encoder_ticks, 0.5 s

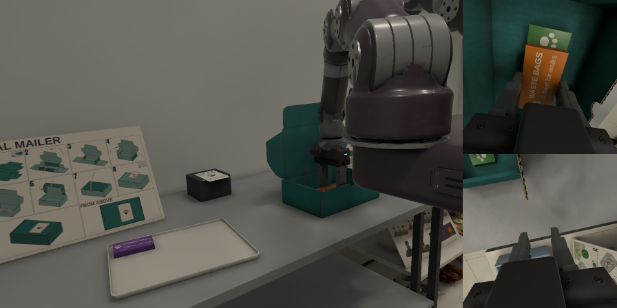R joints 23 43 6 81 15 46 -125, 537 -351 1004, 15 14 -98, 99 1 15, 35. L joints -38 60 14 70 0 36 -51, 443 -115 845, 0 0 -100, -100 -1 0, 54. Torso joints 756. Base. Camera -197 602 1153, 85 -49 -20, -51 -86 -7
2315,2536,2121,2966,2218,2573,627,35,1610,2731,2206,2847,2050,2456,1469,54,756,0,0,2048

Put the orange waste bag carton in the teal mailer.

2315,2536,2121,2966,2218,2574,627,35,1611,2709,2207,2863,2049,2459,1470,72,756,0,0,2048
